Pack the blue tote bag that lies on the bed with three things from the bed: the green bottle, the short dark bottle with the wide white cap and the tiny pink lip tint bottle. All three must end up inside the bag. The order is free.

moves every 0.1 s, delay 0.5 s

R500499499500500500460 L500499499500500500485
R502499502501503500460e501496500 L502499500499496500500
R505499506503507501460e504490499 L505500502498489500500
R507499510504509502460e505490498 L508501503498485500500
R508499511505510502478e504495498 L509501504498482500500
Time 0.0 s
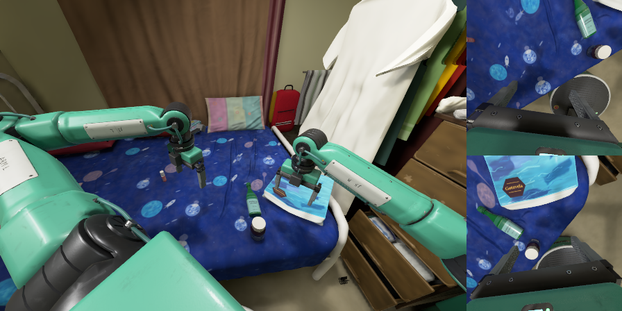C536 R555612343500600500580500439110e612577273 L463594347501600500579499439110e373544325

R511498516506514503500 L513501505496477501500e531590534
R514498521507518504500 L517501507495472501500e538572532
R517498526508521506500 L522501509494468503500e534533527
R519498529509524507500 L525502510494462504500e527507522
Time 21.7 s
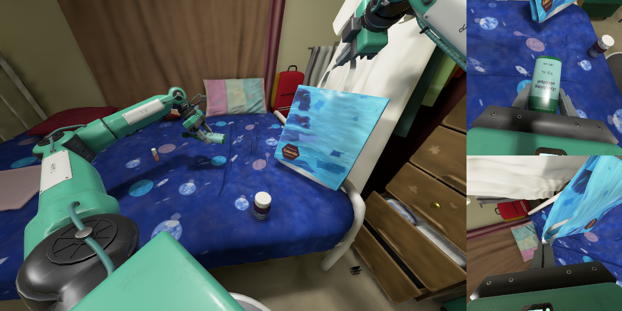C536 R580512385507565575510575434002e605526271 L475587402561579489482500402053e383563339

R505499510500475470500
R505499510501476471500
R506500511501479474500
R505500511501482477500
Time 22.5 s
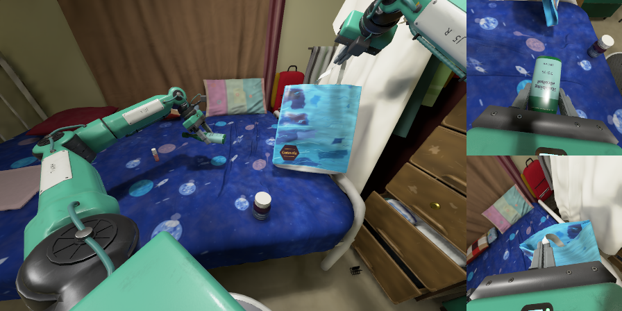C536 R585512395505560580596518480002e601525273 L475587402561579489482500402053e382563339

R500499498
hold
hold
hold
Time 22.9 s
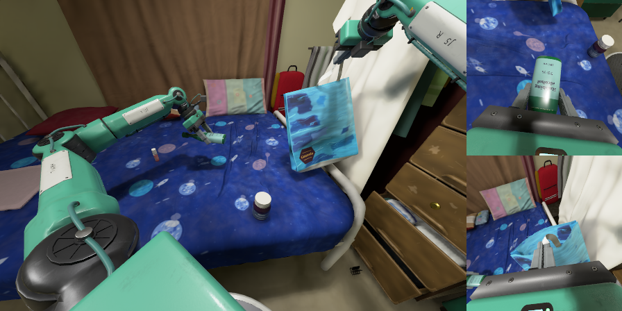C536 R586512398505559581600499495002e599525274 L475587402561579489482500402053e382563339

hold
hold
hold
hold
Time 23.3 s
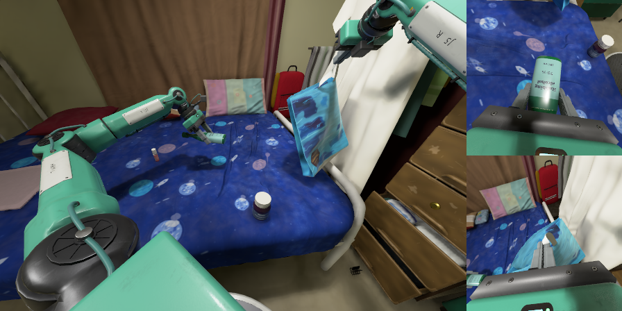C536 R586512398505559581600499495002e599525274 L475587402561579489482500402053e382563339

hold
hold
hold
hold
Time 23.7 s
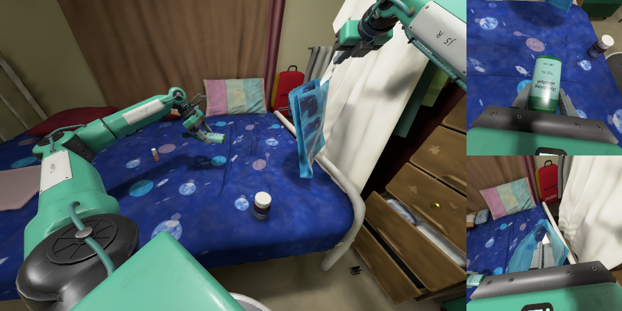C536 R586512398505559581600499495002e599525274 L475587402561579489482500402053e382563339

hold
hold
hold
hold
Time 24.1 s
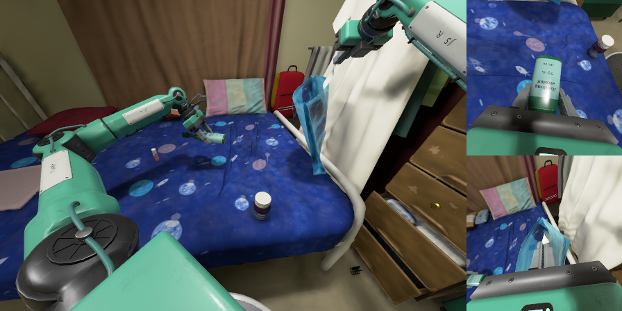C536 R586512398505559581600499495002e599525274 L475587402561579489482500402053e382563339

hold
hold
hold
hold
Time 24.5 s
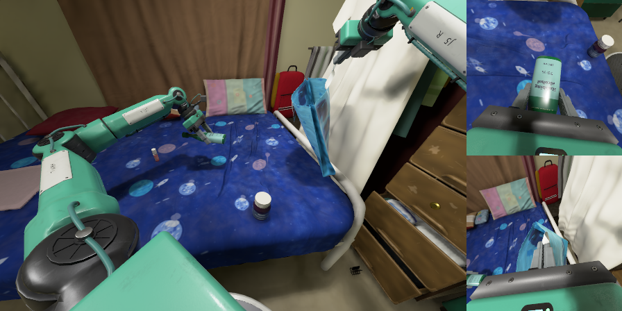C536 R586512398505559581600499495002e599525274 L475587402561579489482500402053e382563339

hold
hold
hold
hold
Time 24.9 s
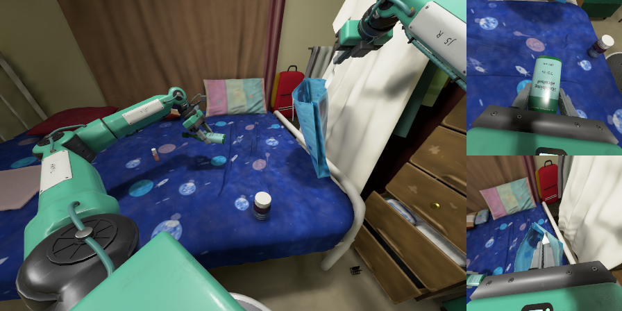C536 R586512398505559581600499495002e599525274 L475587402561579489482500402053e382563339

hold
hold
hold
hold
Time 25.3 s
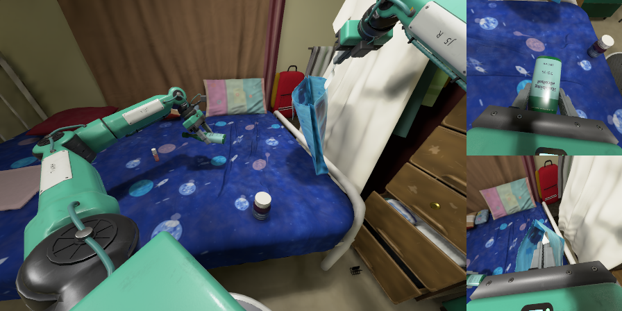C536 R586512398505559581600499495002e599525274 L475587402561579489482500402053e382563339

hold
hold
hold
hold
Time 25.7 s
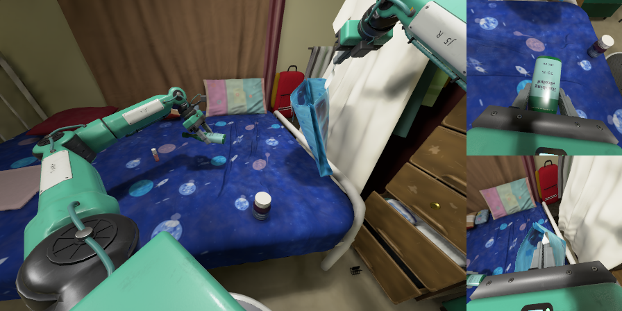C536 R586512398505559581600499495002e599525274 L475587402561579489482500402053e382563339

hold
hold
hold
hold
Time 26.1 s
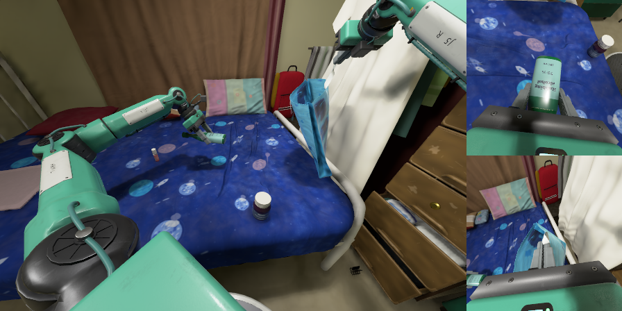C536 R586512398505559581600499495002e599525274 L475587402561579489482500402053e382563339

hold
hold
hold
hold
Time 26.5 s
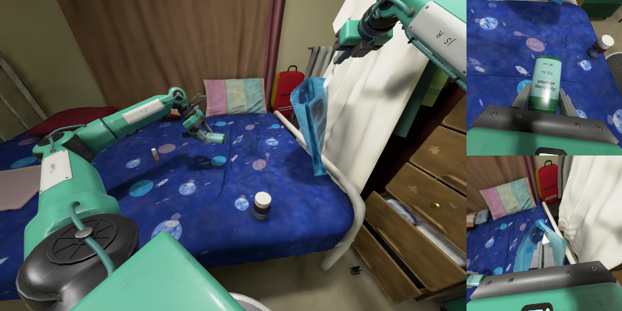C536 R586512398505559581600499495002e599525274 L475587402561579489482500402053e382563339

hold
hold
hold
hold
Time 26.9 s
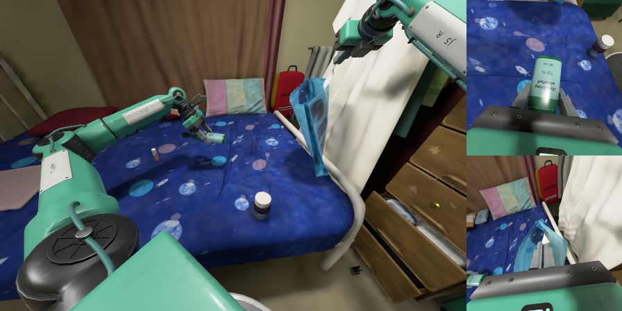C536 R586512398505559581600499495002e599525274 L475587402561579489482500402053e382563339

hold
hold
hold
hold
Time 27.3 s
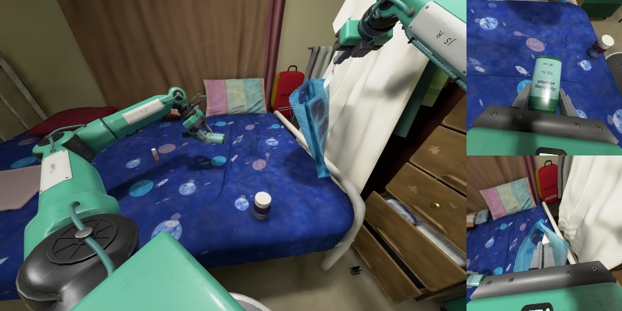C536 R586512398505559581600499495002e599525274 L475587402561579489482500402053e382563339

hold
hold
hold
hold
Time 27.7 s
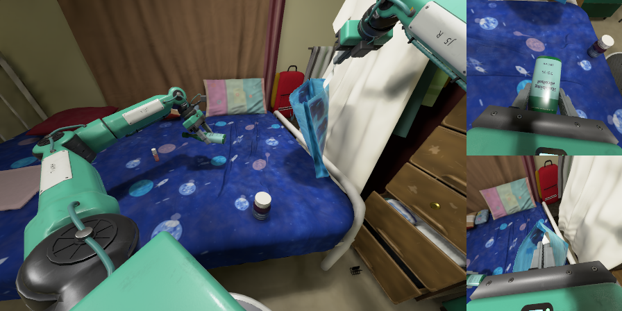C536 R586512398505559581600499495002e599525274 L475587402561579489482500402053e382563339

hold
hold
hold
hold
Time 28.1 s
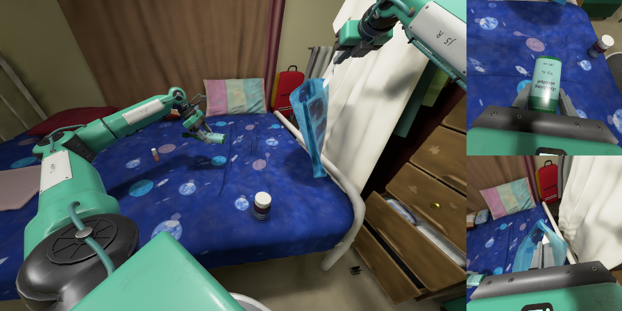C536 R586512398505559581600499495002e599525274 L475587402561579489482500402053e382563339

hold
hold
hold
R498505490498495501500
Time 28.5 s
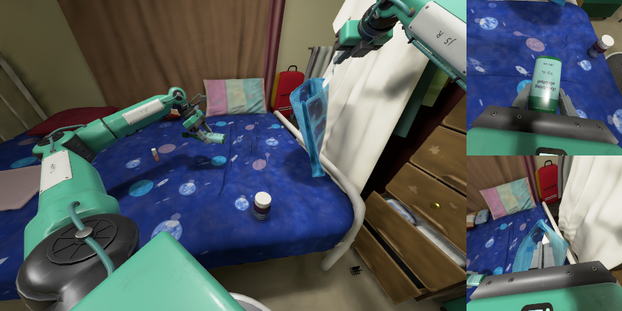C536 R586512398505559581600499495002e599525274 L475587402561579489482500402053e382563339

R496512482497490503500
R496517478496488504500 L501498499
R494519480495488504500
R491523484495488503500
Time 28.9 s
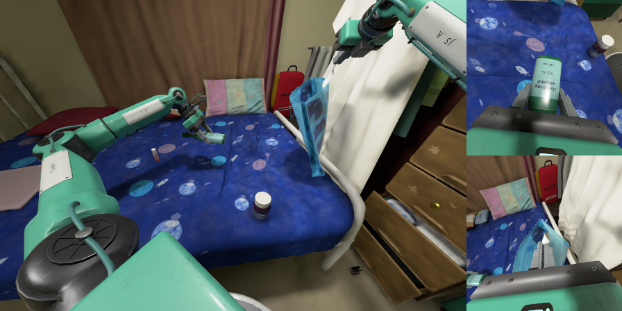C536 R586512398505559581600499495002e599525274 L475587402561579489482500402053e382563339

R488527489495489503500
R479531495494491506500
R468532500493494508500
R460527504493499507500
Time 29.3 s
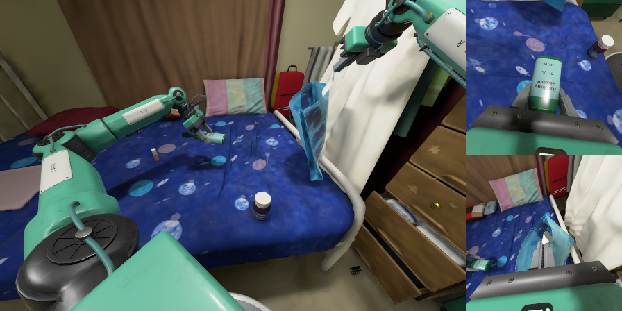C536 R584519391490563577599503510002e608531271 L475587402561579489482500402053e382563339

R456521507494503505500
R454518508494505504500e472505519
R454519508494506503500
R455520508494506503500
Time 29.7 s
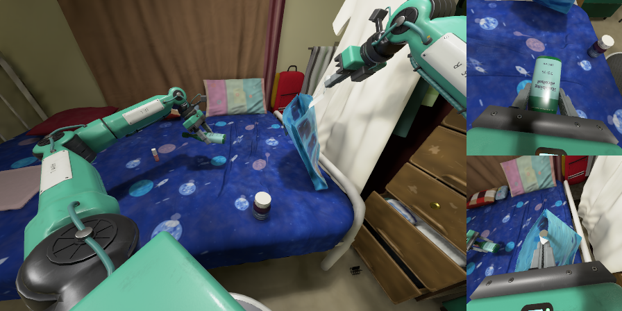C536 R575532389476568569597512522002e610539272 L475587402561579489482500402053e382563339

R457521508495506503500
R459524508495506504500
R461528508495506504500
R463532508494506503500
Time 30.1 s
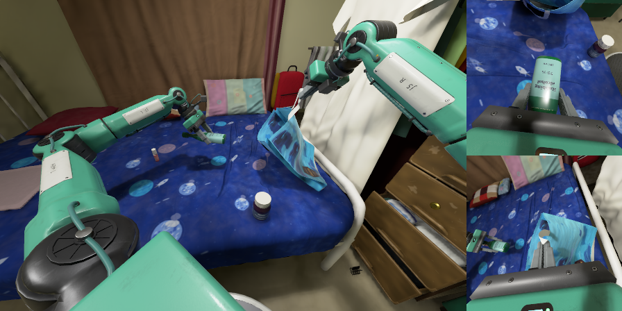C536 R559540392475572565597520516002e603541277 L475587402561579489482500402053e383563339

R466532508494506503500
R469530506495506503500
R474525505495506503500
R485514502497504502500
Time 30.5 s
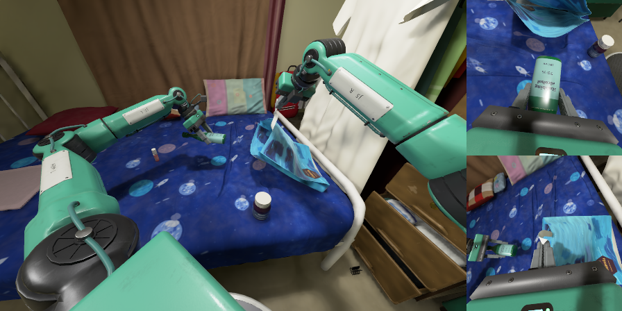C536 R539552397477577560597526504002e588543285 L475587402561579489482500402053e383563339

R495504500
hold
hold
hold
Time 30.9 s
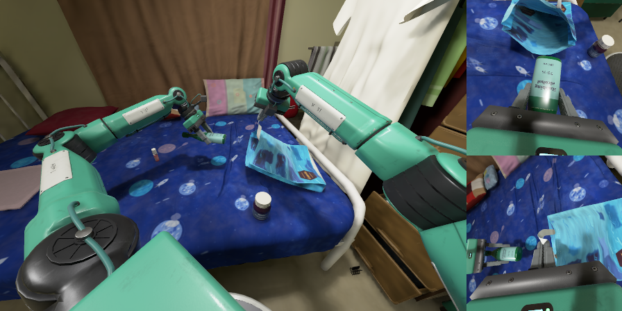C536 R526565400479581555595530493002e576547289 L475587402561579489482500402053e383563339

L512504498500500499500
L525511498
L536517498499501498500
L540519498499501497500
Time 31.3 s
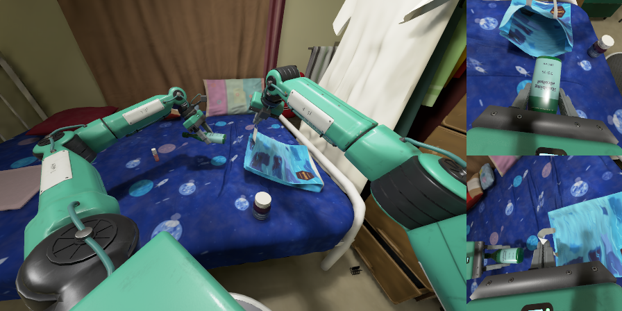C536 R525566401479581555595530492002e575547290 L475587402561579489482500402053e383563339

L542520497500500497500e519507516
L542520497500500497500
L543518497500500496500
L543519496500501497500
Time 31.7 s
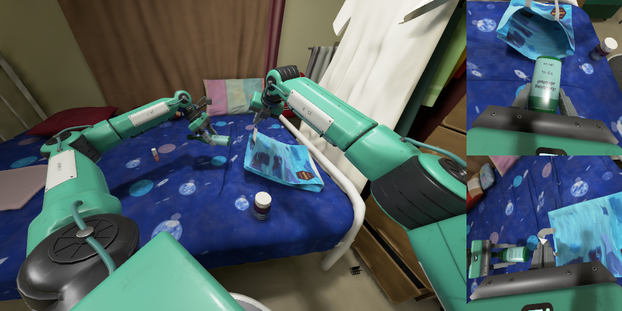C536 R525566401479581555595530492002e575547290 L484592402562578488482500402053e387565343

L544517494500501497500
L544517493499501497500
L544516493499500497500
L544515492500500497500
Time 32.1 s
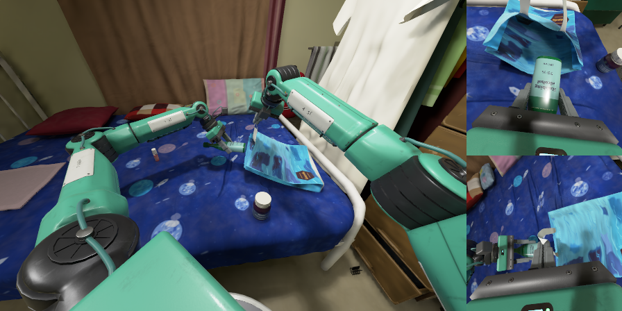C536 R524566401479581555595530492002e575547290 L502601401565575487481500402053e395568349

L544515491500500497500
L545515491500500497500
L543515492
L541514491e534508511
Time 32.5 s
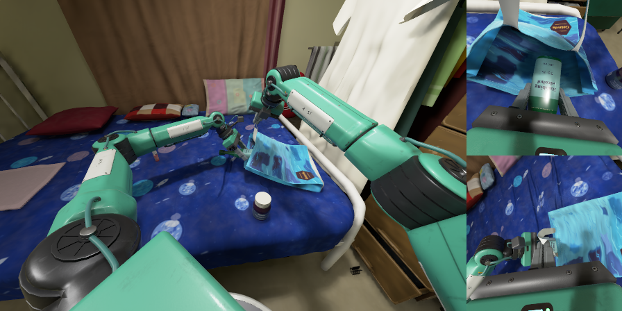C536 R524566401479581555595530492002e575547290 L518608399568572486480499402053e403572354

L534512493
L527509494
L521508495
L517507496500500500523
